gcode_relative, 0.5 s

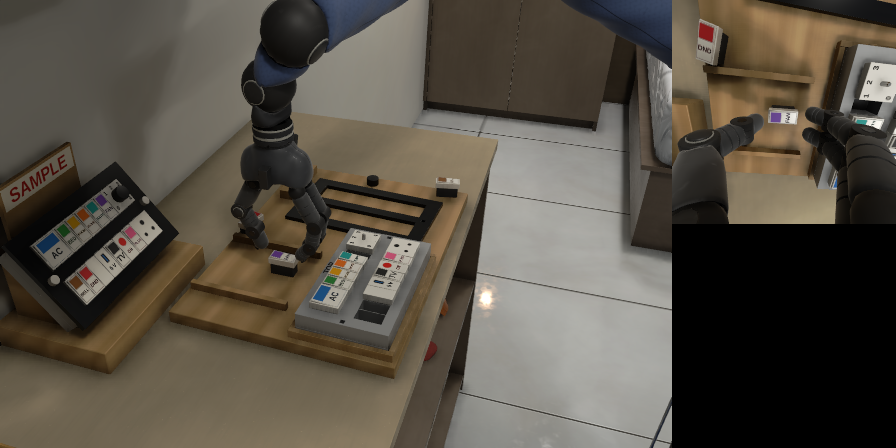R 843 -6 84, -2 -1 -100, -99 13 2, 53, tips 0 -38 177, 15 37 178, -15 37 178. Base. Camera 587 877 697, 16 -83 -54, -98 -18 -1

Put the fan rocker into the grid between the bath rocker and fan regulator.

G91 G1 X0.5 Y-0.2 Z-21.5 A0.0 B0.1 C-0.3 S37.0
M100 (thumb) 0.0 8.6 0.0
M100 (index) 0.0 -9.4 0.0
M100 (middle) 0.0 -8.4 0.0
